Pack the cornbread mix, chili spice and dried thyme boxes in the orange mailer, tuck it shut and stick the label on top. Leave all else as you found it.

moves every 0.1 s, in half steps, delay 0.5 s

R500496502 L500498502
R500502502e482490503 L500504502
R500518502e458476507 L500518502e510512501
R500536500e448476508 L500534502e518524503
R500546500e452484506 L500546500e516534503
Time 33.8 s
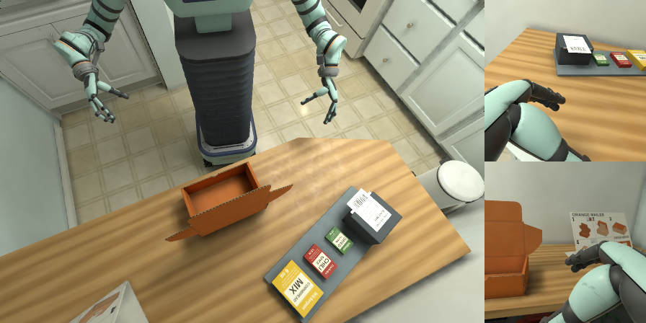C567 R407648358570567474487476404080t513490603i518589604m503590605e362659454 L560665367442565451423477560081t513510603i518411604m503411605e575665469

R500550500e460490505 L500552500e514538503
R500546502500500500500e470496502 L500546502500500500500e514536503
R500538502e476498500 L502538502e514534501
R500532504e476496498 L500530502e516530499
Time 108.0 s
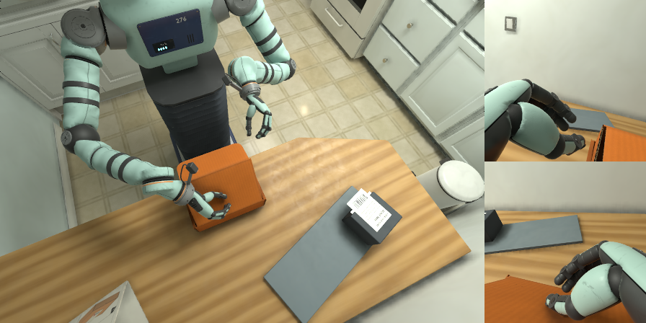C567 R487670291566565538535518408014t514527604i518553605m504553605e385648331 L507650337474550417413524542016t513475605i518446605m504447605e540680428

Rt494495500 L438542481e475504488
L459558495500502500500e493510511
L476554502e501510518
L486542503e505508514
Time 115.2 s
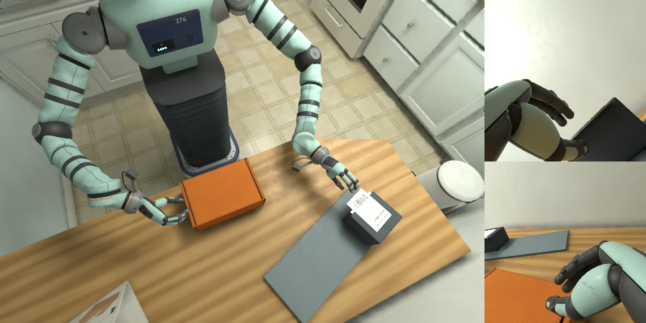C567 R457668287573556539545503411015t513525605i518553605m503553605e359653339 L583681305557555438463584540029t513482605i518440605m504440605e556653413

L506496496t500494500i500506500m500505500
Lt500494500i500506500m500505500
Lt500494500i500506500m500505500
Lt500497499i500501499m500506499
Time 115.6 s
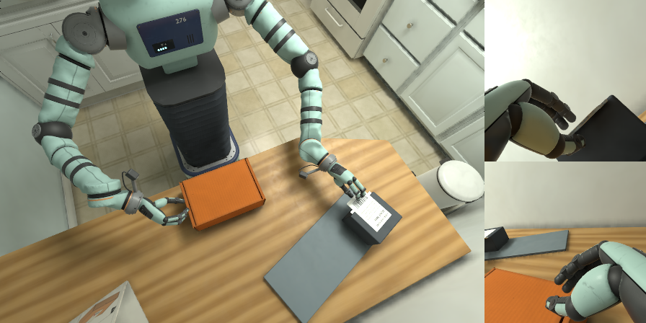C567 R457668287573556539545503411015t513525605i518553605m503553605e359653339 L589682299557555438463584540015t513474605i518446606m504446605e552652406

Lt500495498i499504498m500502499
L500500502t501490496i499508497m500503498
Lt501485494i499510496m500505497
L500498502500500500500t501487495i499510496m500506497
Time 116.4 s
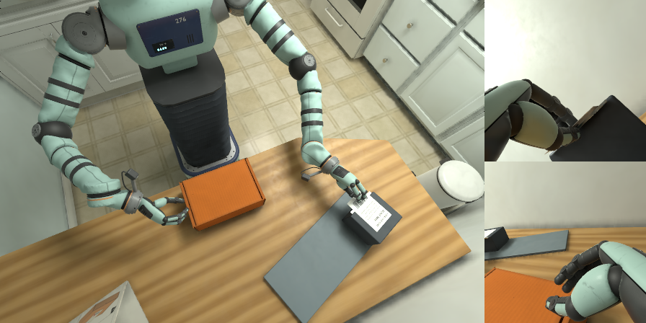C567 R457668287573556539545503411015t513525605i518553605m503553605e359653339 L590682297557554438463584540000t513465604i518453606m504452606e550652404

L491468513
L483448519e528480522
L480434524e530472526
L480428524e528472524
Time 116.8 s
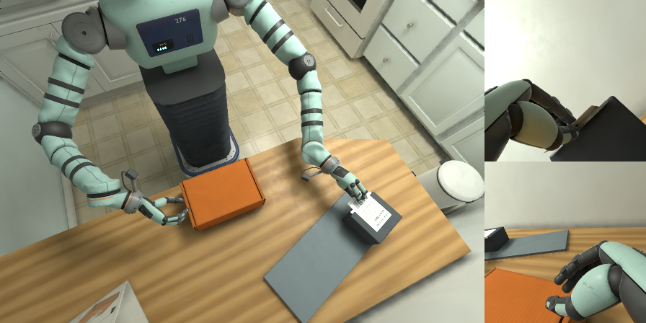C567 R457668287573556539545503411015t513525605i518553605m503553605e359653339 L590681297557554438463584540000t513464604i517453606m504452605e550652403

L478428522e524474524
L466432521e520478521
L447436520500502500500e515482517
L425456514500506500500e504496506
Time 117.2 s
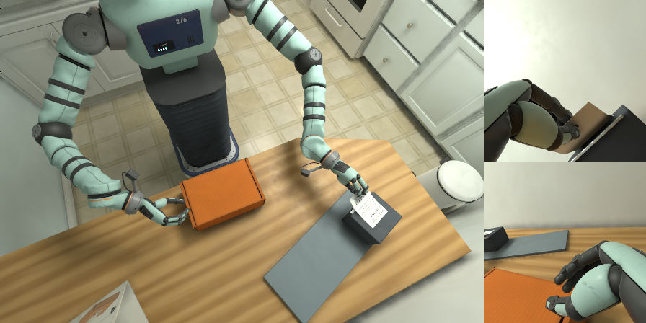C567 R457668287573556539545503411015t513525605i518553605m503553605e359653339 L588674300557554438463584540000t513463604i517455605m504454604e554649408

L404474508500510498500e494510494
L394488502500510498500e485518485
L390496499498510500500e480524478
L390498499498512500500e476526474
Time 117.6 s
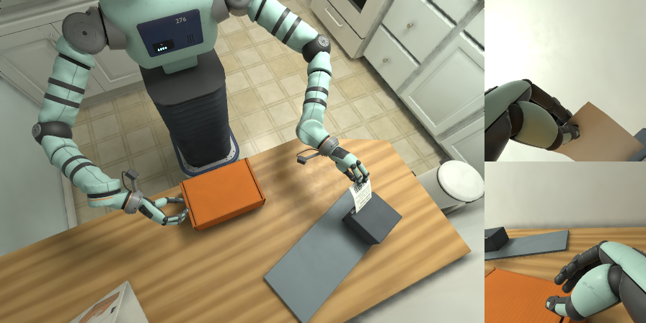C567 R457668287573556539545503411015t513525605i518553605m503553605e359653339 L581659304557555438463584540000t513463604i517455605m504454604e560643414

L390498499500512500500e472528470
L390498501500510500500e465528467
L390500503500510500500e461528465
L392498501500510500500e459526465
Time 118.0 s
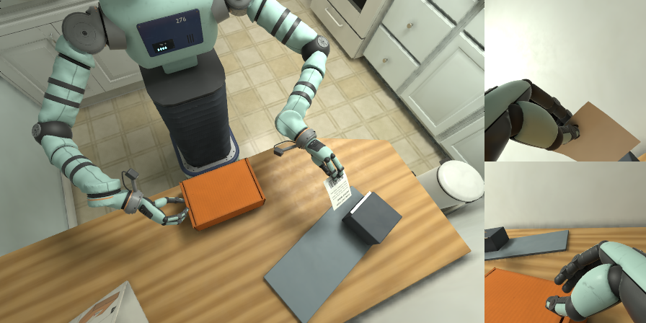C567 R457668287573556539545503411015t513525605i518553605m503553605e359653339 L560655306553554435466584543000t513463604i517455605m504454604e560644414

L392498501500512500500e455524463
L392500501500512500500e451524464
L392498501500510500500e447522462
L392498501500510500500e443518462
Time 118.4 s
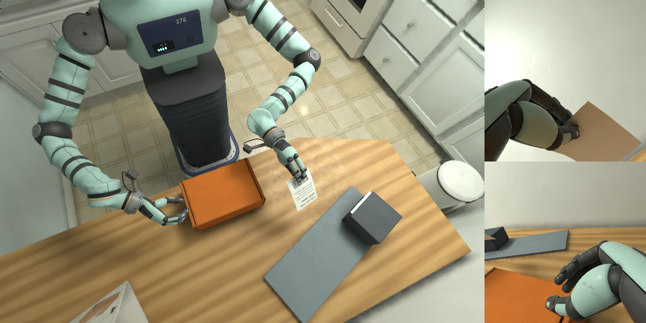C567 R457668287573556539545503411015t513525605i518553605m503553605e359653339 L539655305548554431469584545000t513463604i517455605m504454604e554651408

L394498500500512500500e441516465
L398498500498512500500t500491496e441514467
L408500501498510500500e443510470
L428498502500508500500e454504478
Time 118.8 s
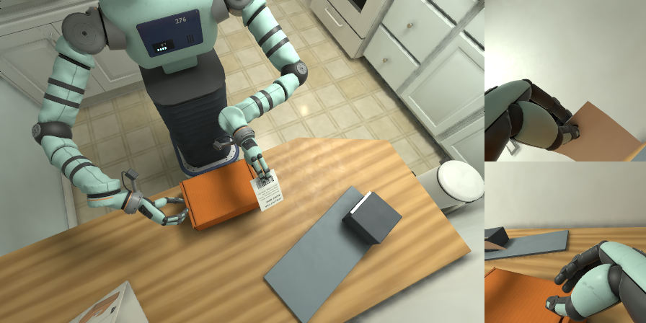C567 R457668287573556539545503411015t513525605i518553605m503553605e359653339 L511655305541555427474584548000t513463604i517455605m504454604e544657400

L452496502e469500484
L476498504
L494498504500502502500
hold
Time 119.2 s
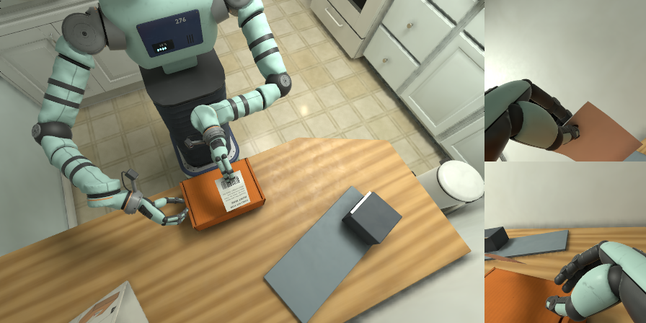C567 R457668287573556539545503411015t513525605i518553605m503553605e359653339 L487656304535554424478584549000t513464603i517456605m504455604e530661392

hold
hold
hold
L496508498500498500500
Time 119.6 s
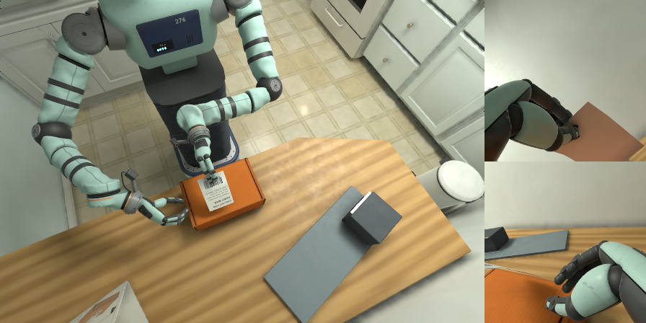C567 R457668287573556539545503411015t513525605i518553605m503553605e359653339 L478656304533554423479584550000t512464603i517456605m504455604e523662389

L494520494500494500500
L496524496
L498520500
L500518502
L500516504
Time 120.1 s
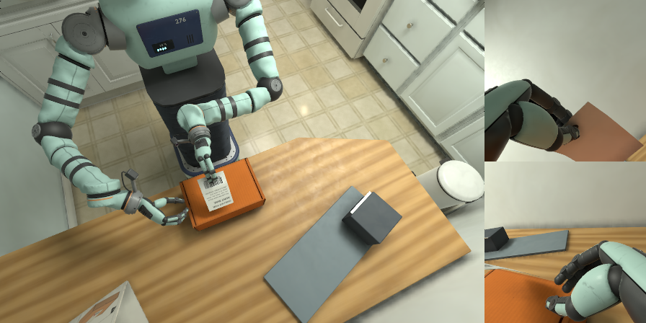C567 R457668287573556539545503411015t513525605i518553605m503553605e359653339 L478656304532555423479584550000t512464603i517456605m504455604e523662389

L497520514
L494526525
L492530527e497516512
L492534525e495514510
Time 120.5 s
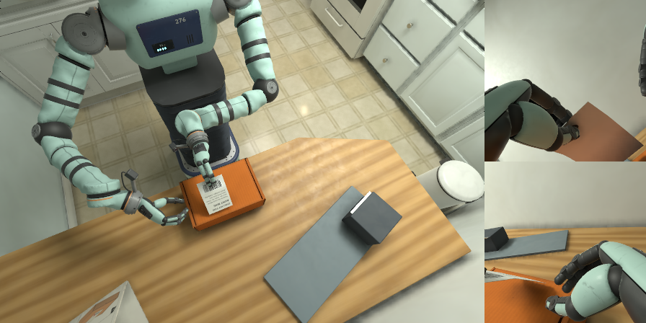C567 R457668287573556539545503411015t513525605i518553605m503553605e359653339 L477661303535555424477584550000t512464603i517456605m504455604e520664389

L494532521
L495528516
L497516510
hold
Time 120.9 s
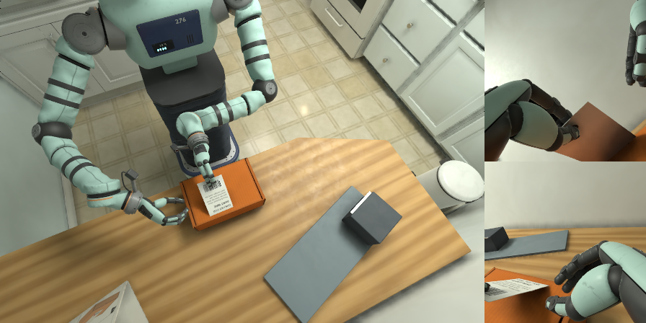C567 R457668287573556539545503411015t513525605i518553605m503553605e359653339 L476666305534555424478584550000t512464603i517456605m504455604e519667391

hold
hold
L502500502512498505500t500496498i500505498m500501499
L502502500527498510500t501500500i500501500m500501500
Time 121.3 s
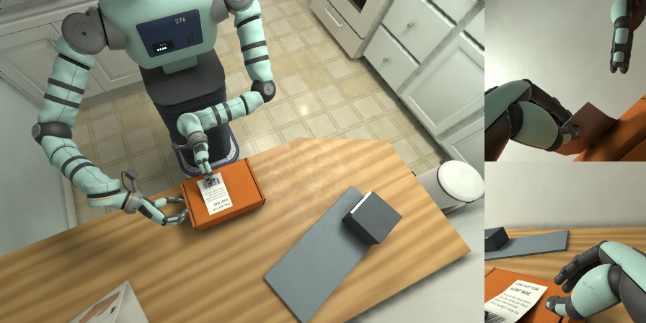C567 R457668287573556539545503411015t513525605i518553605m503553605e359653339 L475673309534555424478584550000t512464603i517456605m504455604e518671394

L504500498531500514500t500501500i500499500m500499500e497494492
L504500496531500514500t500501500i500498500m500498500
L504500494531500514500t500502500i500497500m500497500
L506498494531500514500t500503500i500497500m500497500
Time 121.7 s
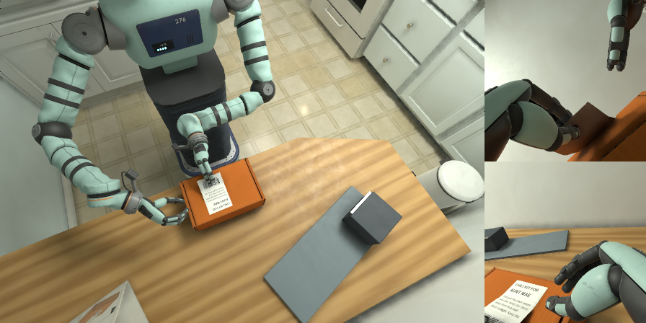C567 R457668287573556539545503411015t513525605i518553605m503553605e359653339 L474675310534555424478584550000t512464603i517456605m504455604e518671395

L505500492531500514500t500512501i500491500m500491501
L507502489531500514500t501518501i500490500m500491501e489486485
L507502489531500514500t501518501e489484483
L507500489531500514500t501514500i501496500m500497500e483486483
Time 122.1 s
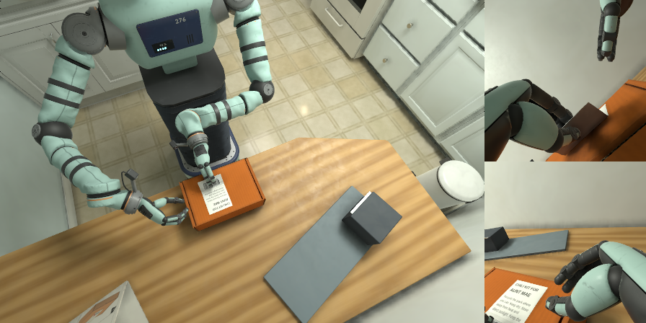C567 R457668287573556539545503411015t513525605i518553605m503553605e359653339 L475676309530571436471571564000t512465604i517455605m503454604e517671394

L505500492531500514500t501508500e480486481
L506500494531500514500m500499500e480480479
L504500494531500514500t501500501e488472477
L504500496531500514500t501497501e496462472
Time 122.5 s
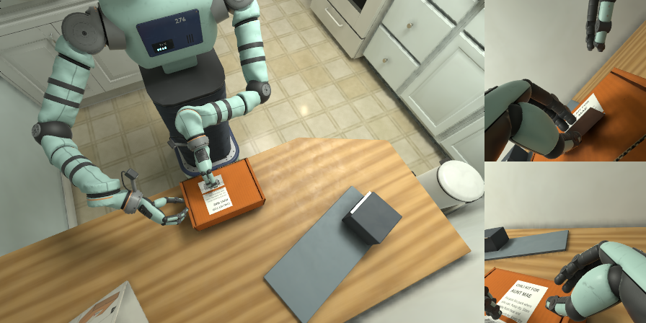C567 R457668287573556539545503411015t513525605i518553605m503553605e359653339 L475677308522587455465550579010t512470603i517448605m503447605e514669391

L506502496531500514500t501495501e500458472
L506502494531500514500t501494500e500456472
L506502494531500514500t500494500e498452472
L504502496529500514500t500497500m500501500e498454476
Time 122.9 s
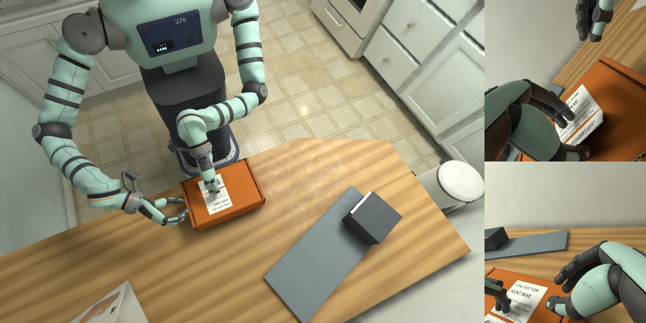C567 R457668287573556539545503411015t513525605i518553605m503553605e359653339 L476679306511598481461522589033t513488604i518443605m503442605e510666388

L504504500517500509500t500492499i500504500m500502500
L502506502506500502500t500488498i500507499m500504499
Lt501486497i500508499
Lt501488498i500504499
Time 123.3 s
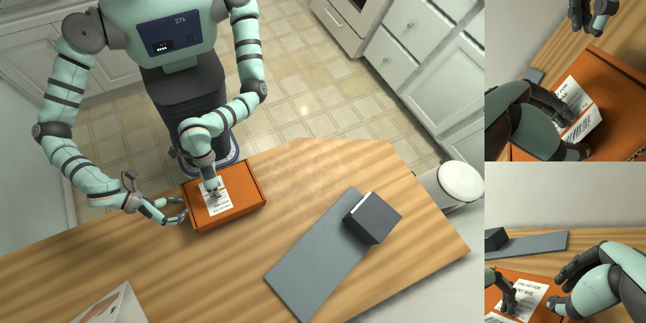C567 R457668287573556539545503411015t513525605i518553605m503553605e359653339 L476680305501600506460495592030t513486605i518443605m503442605e509657382

Lt501493499i500502500m500502500
Lt500497500i500501500
L502502504t500499500m500501500
L500500506498498498500t500501500i500499500m500498500
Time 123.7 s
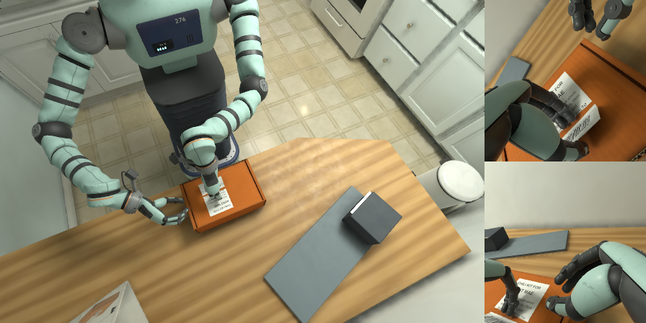C567 R457668287573556539545503411015t513525605i518553605m503553605e359653339 L476679305495598519461480590026t513483605i518445605m503444605e508651378

L501500508496500498500t500503500i500498500m500497500
L499500510t500504500i500497500m500496500
L499500512498500498500t500504500i500496500m500496500
L499500512498500498500t500507501i500491501m500491501
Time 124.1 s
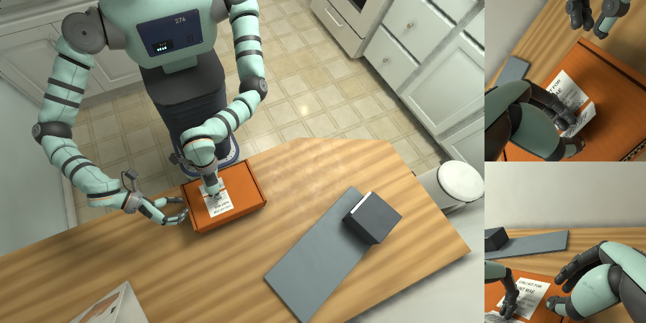C567 R457668287573556539545503411015t513525605i518553605m503553605e359653339 L476680305495598520461480590015t513476603i518450604m503447604e508651378

L499500510496500498500t500513501i500482501m500487501
L499500510t500518501i499474500m500485501
L499502510t500515500i499471498m500481500e506500502
L501504508498500498500t500508499i499474497m500482499e510496499
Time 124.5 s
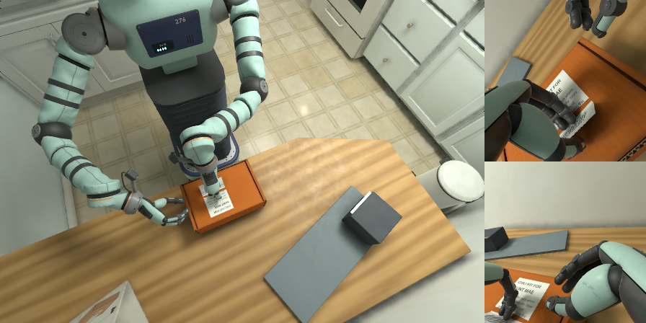C567 R457668287573556539545503411015t513525605i518553605m503553605e359653339 L476680305496598518461482590019t513478603i518448604m503445604e509652379

L500506506t500503500i500479497m500485499e512496501
L500506506i500486497e510496499
L501506508500498500500i501494499e506500502
L499504510498500498500i501508503
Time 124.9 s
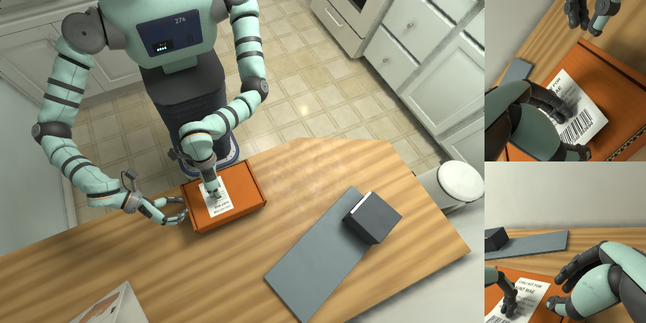C567 R457667287573556539545503411015t513525605i518553605m503553605e359653339 L475679307496599516461484591044t513491605i518435605m503433605e510654380

Li501514504m500495502
Li500513503m500497502
Li500510502m500498502
Li500506500m500500501
